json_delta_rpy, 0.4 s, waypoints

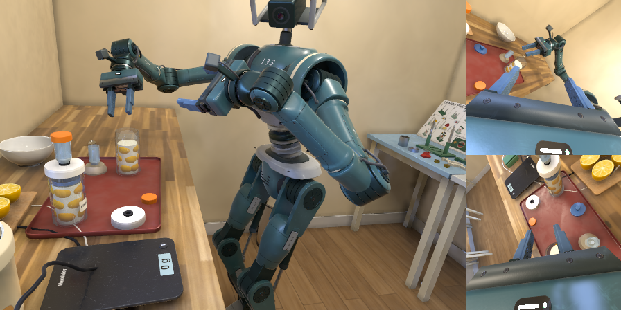R 549 9 212, 16 66 -73, 86 -46 -22, 40. L 412 254 323, 34 -93 -13, -67 -33 67, 92. Base. Camera 640 919 432, -42 -84 -35, -91 42 8

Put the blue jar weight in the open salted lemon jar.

{"right": {"position": {"x": 66.2, "y": 22.9, "z": -67.6}, "rotation": {"roll": -9.2, "pitch": -3.6, "yaw": -21.0}}, "left": {"position": {"x": 46.6, "y": -7.1, "z": -75.8}, "rotation": {"roll": 17.9, "pitch": 27.9, "yaw": 12.8}}, "base": {"forward": -0.2, "left": 0.0, "turn_left": 0.0}}
